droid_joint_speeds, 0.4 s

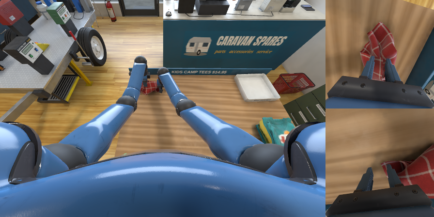R joints -21 45 42 -4 -78 22, 677 -4 29, 17 -1 -99, 0 100 -1, 40. L joints -7 46 51 -1 -92 -83, 697 141 80, 8 0 -100, 100 0 8, 31. Torso joints 666. Base. Head 0 62. Camera 95 0 773, 47 0 -88, 0 -100 0

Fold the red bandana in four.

[-0.01, 0.15, -0.34, 0.03, 0.13, 0.02, 0.57, 0.00, 0.01, -0.09, 0.00, 0.07, 0.00, 0.66, 0.000, 0.000, 0.000, 0.000, 0.00, 0.00]
